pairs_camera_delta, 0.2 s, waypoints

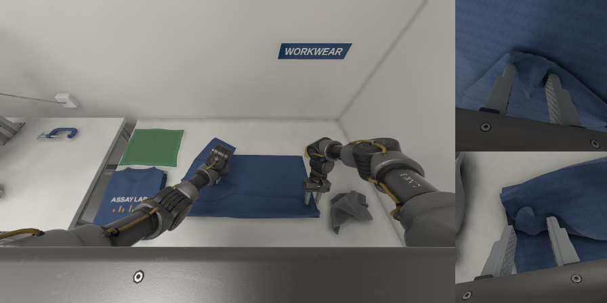R 409 242 809, 0 91 41, -100 0 0, 37. L -78 152 871, -25 67 70, 97 18 18, 37. Base. Head 0 55. Camera 1596, 0 -57 -82

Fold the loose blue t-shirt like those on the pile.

R: position x=+0 y=-15 z=-1 rotation rx=+6.5 ry=+0.0 rz=+0.0 grip=+3 | L: position x=+0 y=-11 z=-2 rotation rx=+5.0 ry=+1.6 rz=-1.1 grip=+3 | base forward=+0 left=+0 turn_left=+0.0 | head pan=+0.1 tilt=+0.0
